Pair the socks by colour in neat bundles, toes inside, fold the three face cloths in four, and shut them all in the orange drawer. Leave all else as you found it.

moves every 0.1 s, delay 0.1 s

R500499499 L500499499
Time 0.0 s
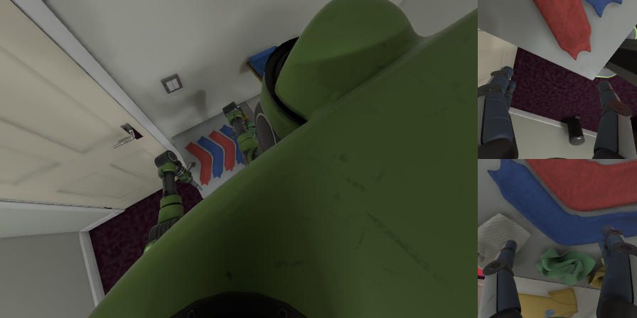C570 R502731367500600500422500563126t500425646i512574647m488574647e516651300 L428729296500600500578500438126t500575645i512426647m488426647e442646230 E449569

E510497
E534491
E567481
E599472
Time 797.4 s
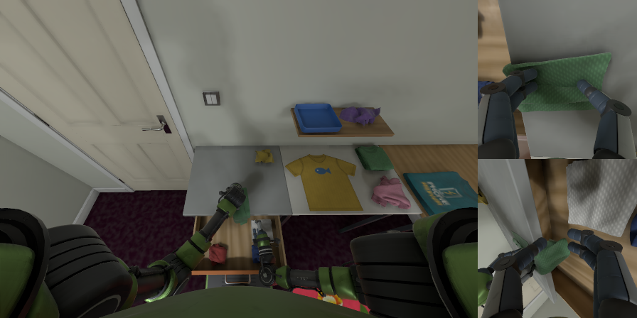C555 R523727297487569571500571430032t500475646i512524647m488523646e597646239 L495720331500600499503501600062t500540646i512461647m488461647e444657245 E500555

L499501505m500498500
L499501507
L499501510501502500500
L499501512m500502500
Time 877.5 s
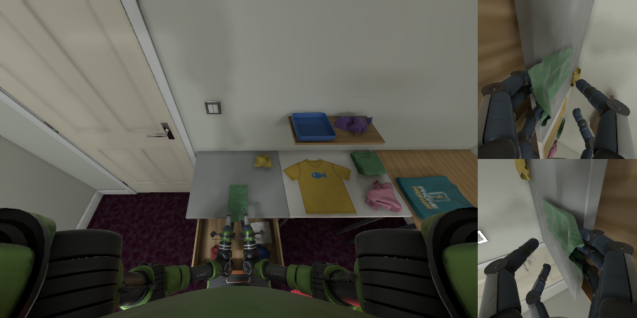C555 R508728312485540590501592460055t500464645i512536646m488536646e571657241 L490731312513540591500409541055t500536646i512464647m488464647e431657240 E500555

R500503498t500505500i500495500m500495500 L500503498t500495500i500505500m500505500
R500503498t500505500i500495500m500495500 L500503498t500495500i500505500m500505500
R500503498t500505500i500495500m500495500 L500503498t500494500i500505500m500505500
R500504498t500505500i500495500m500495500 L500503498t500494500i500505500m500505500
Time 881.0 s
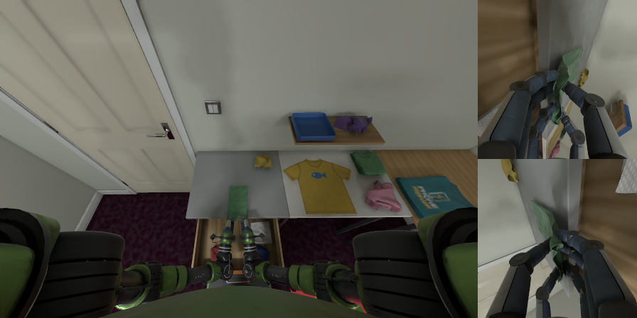C555 R509731308485551585501586449000t500493647i512505647m488508648e574656241 L490732308512551585499414552000t500507647i512493648m488492649e428656241 E500555

R502467492479499500500 L501465492479500500500
R502465492479499500500 L501464493479500500500
R503464493479499500500 L501464493479501500500
R503464494479500500500 L501464494479501499500
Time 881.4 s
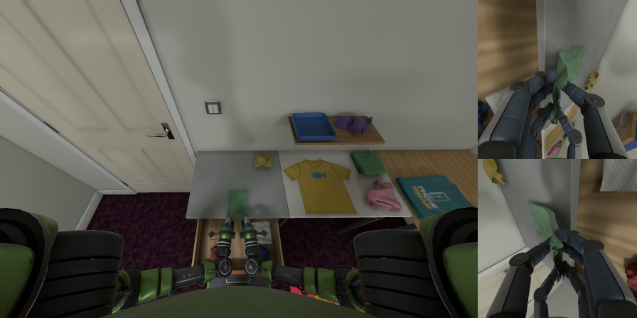C555 R509721305485570570501571430000t500493647i512505647m488508648e589652237 L490722305512570571499429570000t500507647i512493648m488492649e413652237 E500555

R503464495479500500500 L501463495479500499500
R503463496479500500500 L501463497479500499500
R503463497479500500500 L502462498479500499500
R502462498479500500500 L502462498479500499500
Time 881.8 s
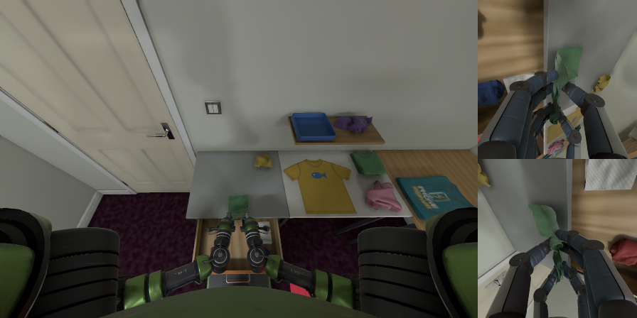C555 R510709303485586549501550413000t500493647i512505647m488508648e595648228 L491709303513586549498451587000t500507647i512493648m488492649e407648228 E500555

R502462499480500500500 L502462499480500500500t500482491
R502463500481500500500 L502463499482500500500
R502463500483499500500 L502464500483501500500
R503464500484499499500 L501464500484501500500
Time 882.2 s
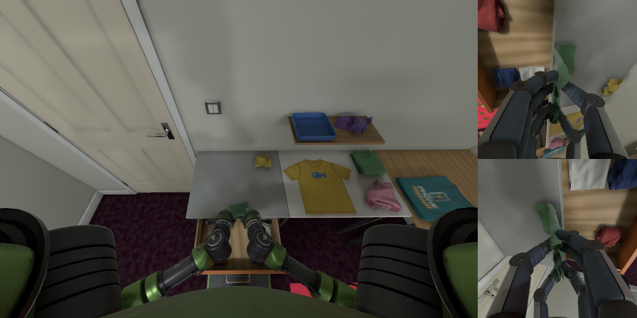C555 R511697303485594529501530405000t500493647i512505647m488508648e591648222 L491697302513594530498470595000t500507647i512493648m488492649e412649222 E500555

R503466501485499499500 L502466501485500500500
R502470502486500499500 L502470502486500500500
R502484504488500500500 L501485505487500500500
R501500507489500500500 L500500507489501500500
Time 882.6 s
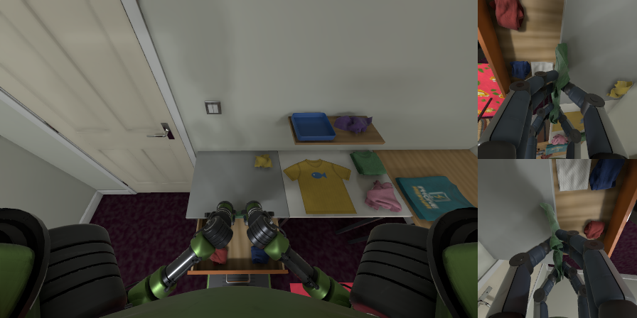C555 R511688303486598516501516401000t500493647i512505647m488508648e585650221 L492688302514598516498484599000t500507647i512493648m488492649e418651222 E500555

R501516509492500500500 L500516509492501500500
R500526510494500500500 L500526510494500500500
R500531509496500500500 L499532509
R500534508 L499534509498500500500
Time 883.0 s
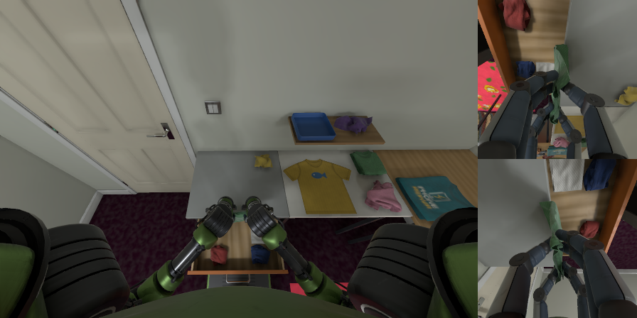C555 R511694306486599506502506400000t500493647i512505647m488508648e577653222 L492694305514599506499494600000t500507647i512493648m488492649e426653223 E500555

R501533508498500500500 L499533508498500500500
R501531507 L500531507
R500526506499500500500 L500526505
R500520504 L500520504
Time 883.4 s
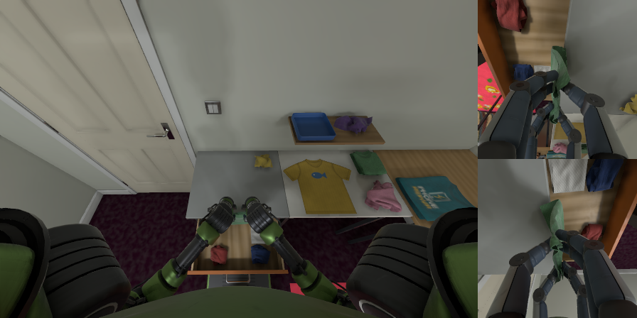C555 R512704308486599504502504400000t500493647i512505647m488508648e575653222 L492704308514599504499496600000t500507647i512493648m488492649e428654223 E500555

L499512502500499500500
hold
hold
L500501499500500500500
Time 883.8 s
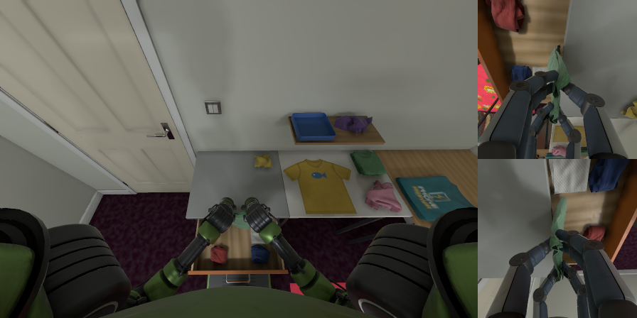C555 R511707309486599504502504400000t500493647i512505647m488508648e574654222 L492707308514599504498496600000t500507647i512493648m488492649e428654223 E500555

hold
hold
hold
hold
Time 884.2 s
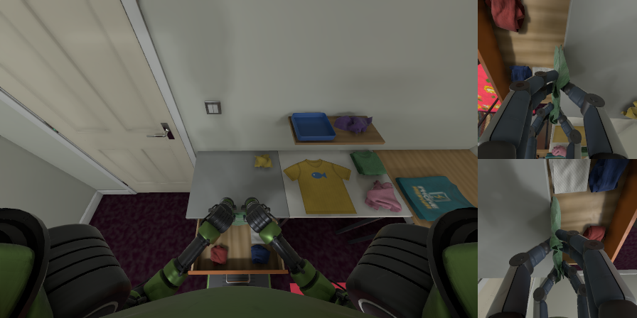C555 R511707309486599504502504400000t500493647i512505647m488508648e574654222 L492707308514599504498497600000t500507647i512493648m488492649e428654224 E500555

hold
hold
hold
hold
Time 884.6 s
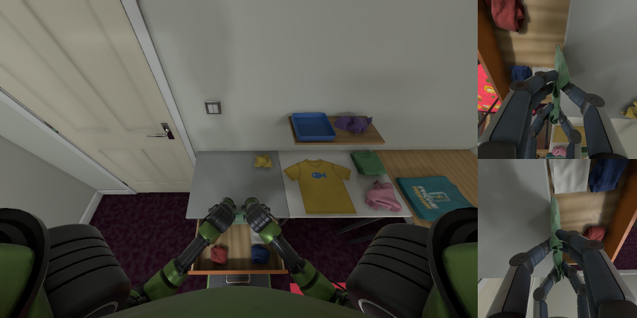C555 R512707309486599504502504400000t500493647i512505647m488508648e574654222 L492707308514599504498497600000t500507647i512493648m488492649e428654224 E500555

hold
hold
hold
hold
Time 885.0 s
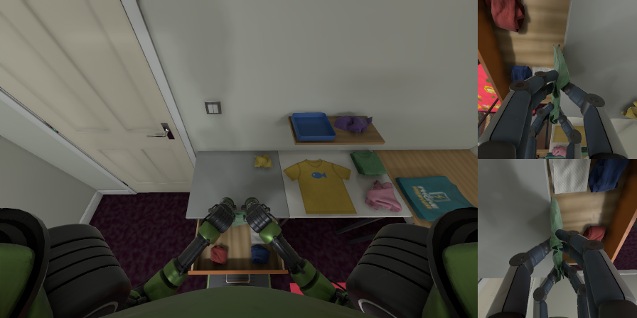C555 R512707309486599504502504400000t500493647i512505647m488508648e574654222 L492707308514599504498497600000t500507647i512493648m488492649e428654224 E500555

hold
hold
hold
hold
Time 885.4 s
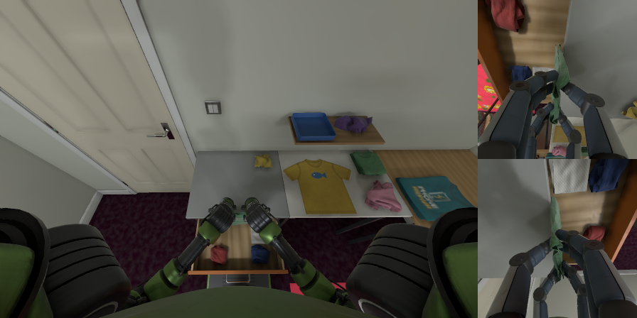C555 R512707309486599504502504400000t500493647i512505647m488508648e574654222 L492707308514599504498497600000t500507647i512493648m488492649e428654224 E500555

hold
hold
hold
hold
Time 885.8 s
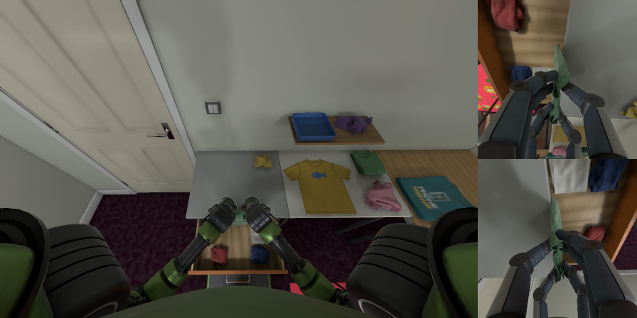C555 R512707309486599504502504400000t500493647i512505647m488508648e574654222 L492707308514599504498497600000t500507647i512493648m488492649e428654224 E500555

hold
hold
hold
R500501500
R499504499 L498503499
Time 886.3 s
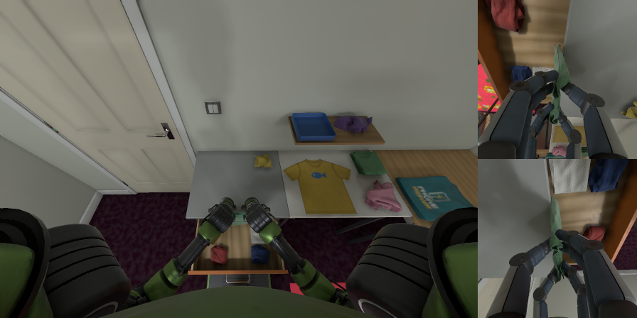C555 R512707309486599504502504400000t500493647i512505647m488508648e574654222 L492707308514599504498497600000t500507647i512493648m488492649e428654224 E500555

R497508498 L496507497
R496511493 L495512493
R496514489499500499500 L495514489
R497515482 L496516483
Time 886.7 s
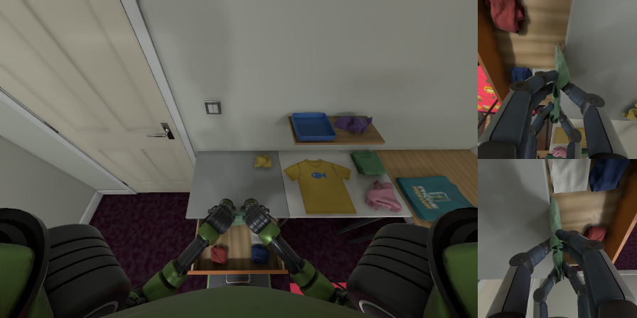C555 R510710307486599503502504400000t500493647i512505647m488508648e575654223 L491710307514599504498497600000t500507647i512493648m488492649e427653222 E500555

R498517478 L497517478500501500500
R500517474500500500500 L498517474
R500518474 L499518473
R501519473 L499518473
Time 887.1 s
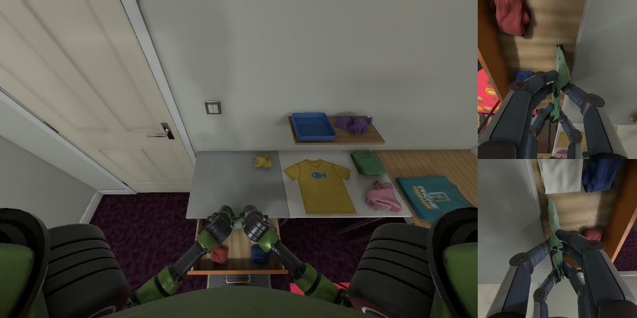C555 R510715301487599503502503400000t500493647i512505647m488508648e579653222 L490715301514599504499497600000t500507647i512493648m488492649e423652220 E500555

R501519473 L499519473
R501519473 L500520473
R501520473 L500520473
R501520473 L500520473
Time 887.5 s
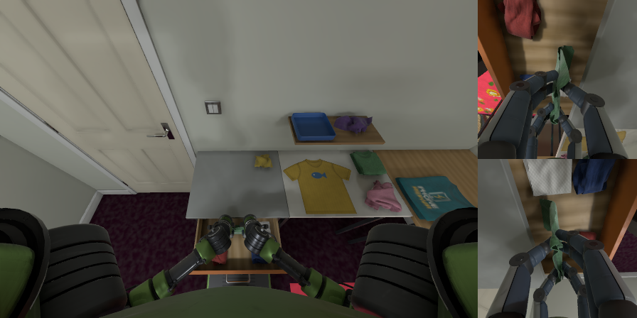C555 R510721293486599503502503400000t500493647i512505647m488508648e585651223 L490721292514599504499496600000t500507647i512493648m488492649e417650221 E500555

R501520473 L499520473
R501520473 L499520473
R501521474 L499521473
R501521474 L500521474
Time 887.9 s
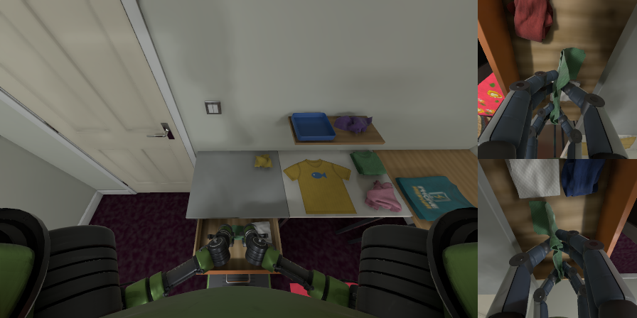C555 R510729283486599503502504400000t500493647i512505647m488508648e592649227 L490729283514599504499496600000t500507647i512493648m488492649e409649226 E500555

R502521474 L500521474
R502521474 L500521474
R501521475 L500521475
R501520476 L499520476
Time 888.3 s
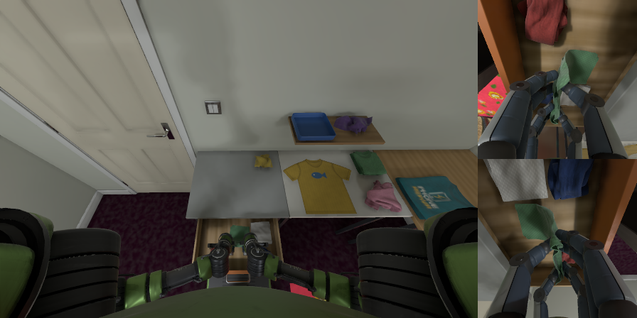C555 R510736275486599503502504400000t500493647i512505647m488508648e595649234 L491736274514599504499496600000t500507647i512493648m488492649e406648233 E500555

R501518478 L499518478
R501515481 L500515481
R501512485 L500512485
R502508490 L500508490
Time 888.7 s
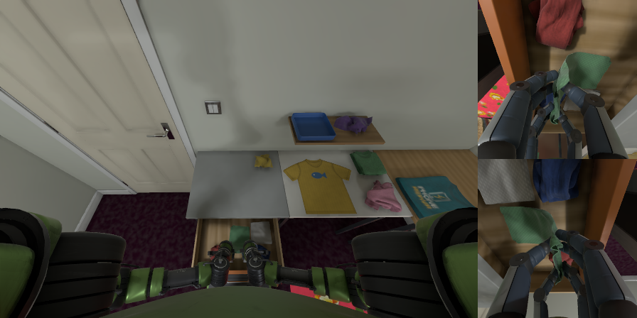C555 R510741268486599503502504400000t500493647i512505647m488508648e595649240 L491741268514599504499496600000t500507647i512493648m488492649e406649240 E500555

hold
R501502498
hold
hold
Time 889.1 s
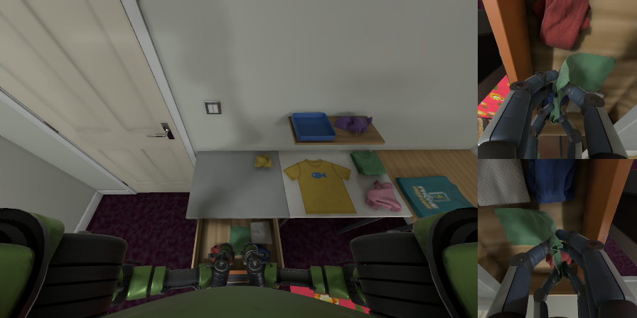C555 R510742267486599503502503400000t500493647i512505647m488508648e595650241 L491742267514599504499496600000t500507647i512493648m488492649e406649241 E500555

hold
R501500502 L499501503
R501501505 L499502506
R500502509 L500503510499499501500
R500503512 L500503513
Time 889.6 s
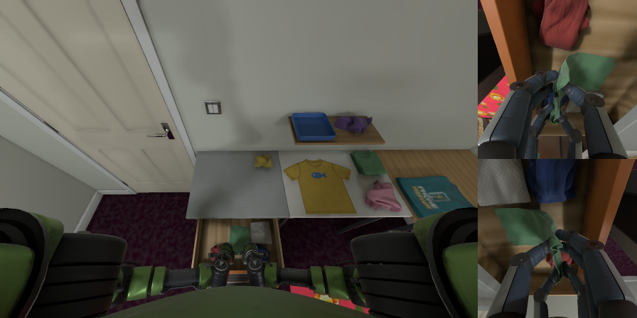C555 R510742268486599503502503400000t500493647i512505647m488508648e595650240 L491742268514599504499496600000t500507647i512493648m488492649e406649240 E500555

R501504515 L500504516
R501504517 L500504518
R501504518 L501505520
R501505519 L501505521
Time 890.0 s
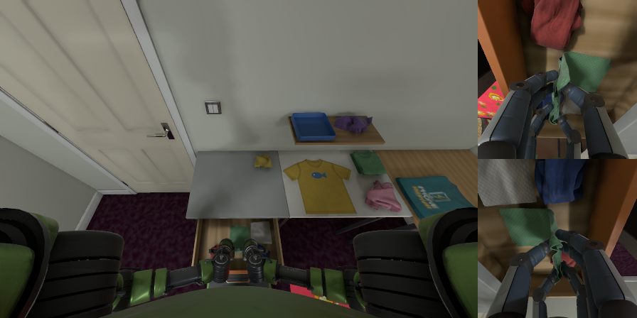C555 R510744272486599503502503400000t500493647i512505647m488508648e593650236 L491744272514599503499498600000t500507647i512493648m488492649e409650235 E500555

R502505519 L501505521
R502506519 L501505520
R502506519 L501506520
R502508518 L501508519
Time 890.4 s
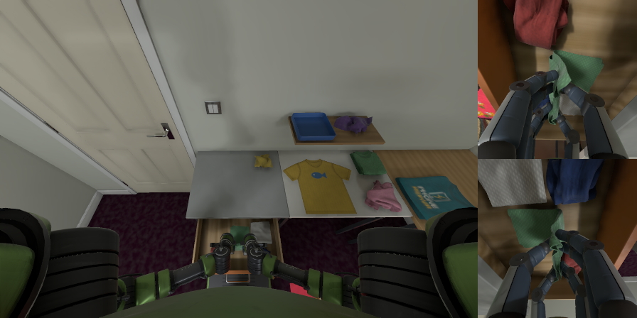C555 R511745278486599503502503400000t500493647i512505647m488508648e590651231 L491745279514599503498498600000t500507647i512493648m488492649e413651231 E500555

R502509517 L501509518
R502510517499501500500 L501511517
R502511516 L501512517499500500500
R502512516 L500512517
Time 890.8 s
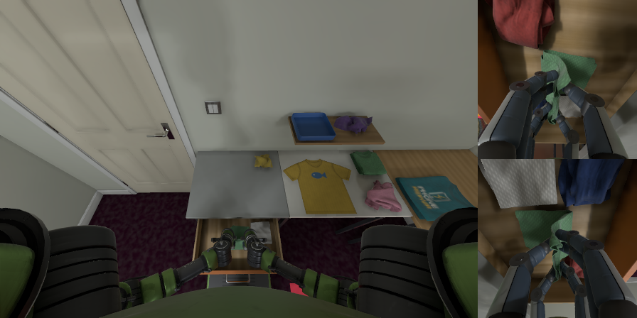C555 R511748284486599503502503400000t500493647i512505647m488508648e585652229 L492748285514599503499498600000t500507647i512493648m488492649e418652229 E500555

R502514514499500500500 L500513515
R502515513 L500515514
R502516512 L500516513
R501517511 L500517512
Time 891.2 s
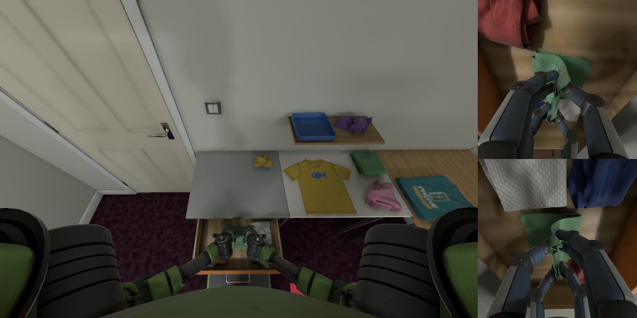C555 R512753289486599501501501400000t500493647i512505647m488508648e579654228 L492753290514599501499499600000t500507647i512493648m488492649e425654229 E500555

R501517510 L500517510
R501517509 L500518509499500501500
R501517507 L500517507
R501516506499500500500 L500516506
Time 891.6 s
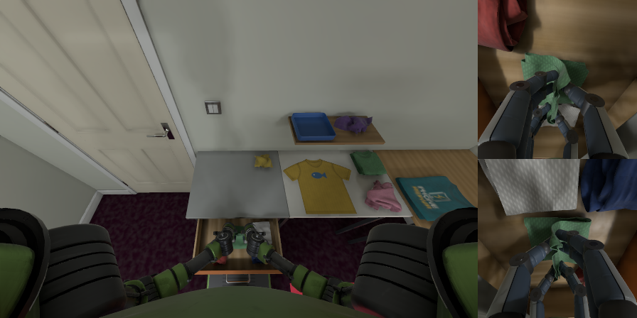C555 R512759292486599501501501400000t500493647i512505647m488508648e574655230 L492759294513599501499499600000t500507647i512493648m488492649e430656231 E500555

R501514504 L499514504499499500500
R501511503499500500500 L499511503
L499507502
hold
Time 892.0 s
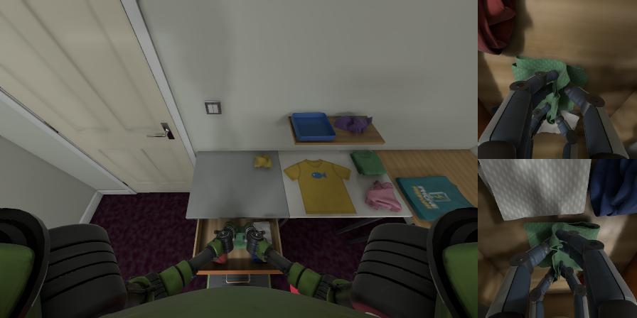C555 R512763294486599500501500400000t500493647i512505647m488508648e571656231 L492763295513599500498500600000t500507647i512493648m488492649e433656233 E500555

hold
R501501499
hold
hold
R501500499502500500500t500514493i500490495m500487494 L499501499502501500500t500485492i500510495m500514493
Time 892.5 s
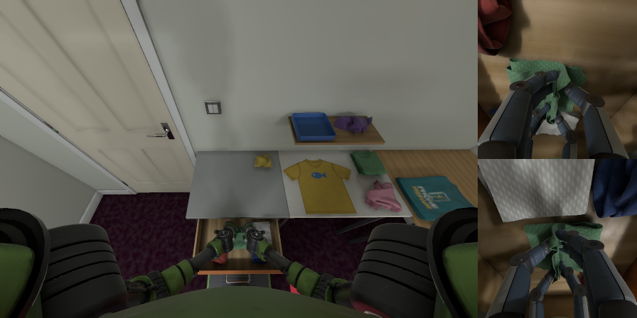C555 R512764294486599500501500400000t500493647i512505647m488508648e571656231 L492764296514599500498500600000t500507647i512493648m488492649e433656233 E500555

R500501499504500500500t500502497i500501498m500498497 L499501498504501500500t500498496i500499497m500502496
R501500500506500500500t500488499i500513499m500510498 L499501499506501500500t500512499i500488499m500489498
R501500501507500500500t500483500i500517500m500515499 L499499500508500500500t500517499i500485499m500485498
R500498502509500500500t500482500i500517500m500516500 L500498501509500500500t500518500i500485500m500484499
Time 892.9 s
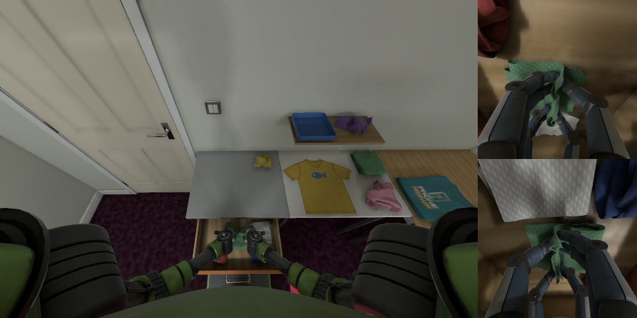C555 R512764294486599505501505400012t500485646i512514646m488514646e572656231 L492764295513599505499495600012t500515645i512485646m488486647e432656233 E500555

R499498502509500500500t500490500i500510500m500509500 L501497502510500500500t500510500i500491500m500491500
R499498502509500500500t500497500i500504500 L501498503510500500500i500496500
R500498503509500500500 L500498503509500500500
R500497503510500500500t500501500 L500497502509500500500
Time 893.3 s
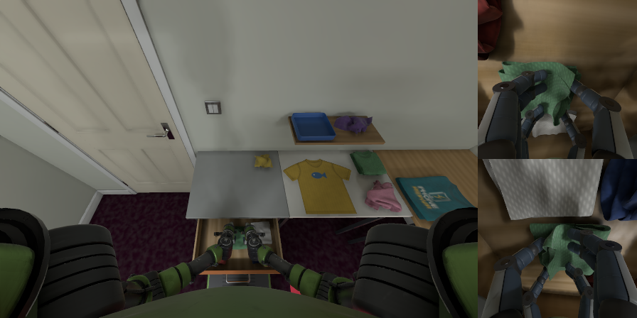C555 R512764296486598515501515401031t500475646i512523647m488523646e574656232 L492764297513598516499484599031t500525645i512477646m488477647e431656234 E500555

R500496503510500500500 L500497502509500500500t500499500
R499496503510500500500 L500497503510500500500
R499496503509500500500 L500497504510500500500
R499497504508500500500 L501496504509500500500
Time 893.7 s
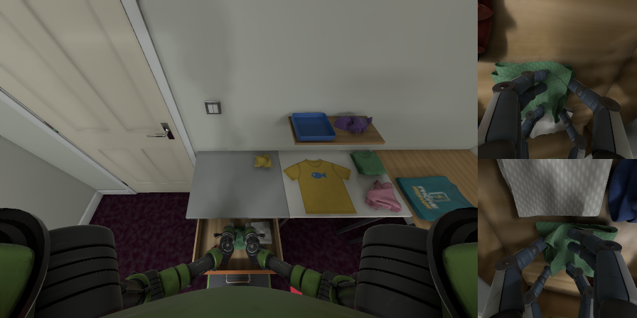C555 R512763297486596524501525403030t500476646i512523647m488523646e575655233 L492763298513596525499475597030t500524645i512477646m488477647e430656234 E500555

R499497504507500501500 L501496504507500500500
R499497504506500501500 L501496504505500500500
R500497503 L500497503504500500500
R500498502503500500500
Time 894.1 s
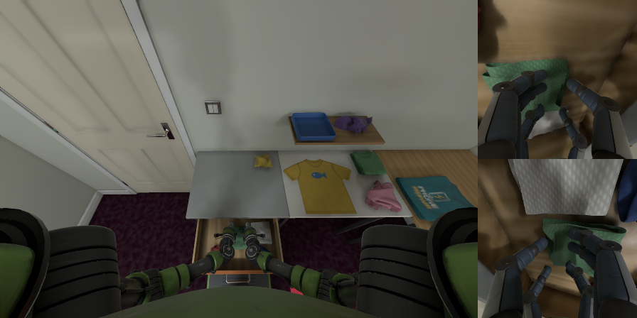C555 R512761298486594532501533405030t500476646i512523647m488523646e575656234 L492762300513594533499467595030t500524645i512477646m488477647e430656236 E500555

hold
L500500500
R500500500
hold
hold
